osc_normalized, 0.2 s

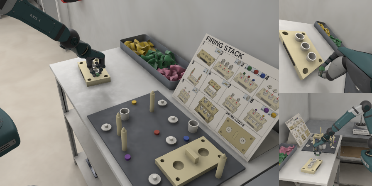R 555 -47 71, 1 -1 -100, 99 -12 1, 8, tips 15 29 125, 16 59 126, 7 45 65. Base. Camera -92 -845 688, 62 52 -59, 65 -76 0

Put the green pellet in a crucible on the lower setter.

[0.146, 0.263, 0.036, 0.010, 0.005, 0.133, 1.00, 0.000, 0.000, 0.000, 0.000, 0.000, 0.000, 0.000, 0.000, 0.000, 0.000, 0.000, 0.000]
